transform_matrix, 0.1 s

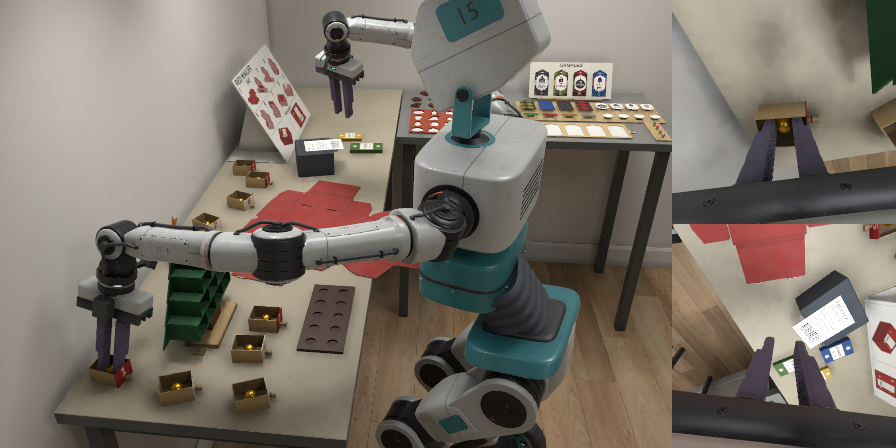R 526 -305 1016, 7 -27 -96, 98 -16 12, 26. L 540 621 822, 8 27 -96, -98 -15 -12, 21. Base. Camera -279 1205 1649, 42 -75 -50, -88 -47 -3
right matrix: 0.189 0.979 0.074 0.526 0.948 -0.163 -0.273 -0.305 -0.255 0.122 -0.959 1.016; gripper: 0.026
left matrix: 0.180 -0.981 0.077 0.540 -0.951 -0.154 0.269 0.621 -0.252 -0.121 -0.960 0.822; gripper: 0.021
base: 0.000 0.000 0.000

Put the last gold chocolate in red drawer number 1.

right matrix: 0.189 0.979 0.074 0.526 0.948 -0.163 -0.273 -0.304 -0.255 0.122 -0.959 1.017
left matrix: 0.182 -0.980 0.081 0.540 -0.952 -0.155 0.265 0.621 -0.247 -0.125 -0.961 0.821; gripper: 0.036
